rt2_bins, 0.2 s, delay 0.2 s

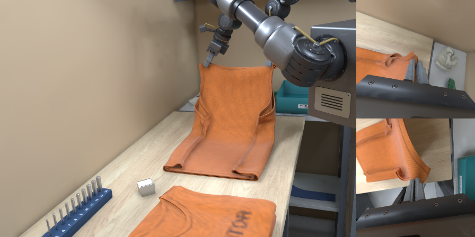R 479 4 1185, 5 17 -98, 62 -78 -10, 3. L 676 168 1188, 52 22 -83, 61 -77 17, 7. Base. Camera -605 1019 1470, 83 -45 -32, -50 -86 -8

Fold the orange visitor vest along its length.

0 120 138 127 130 128 128 253 119 138 128 128 128 128 240 128 128 128
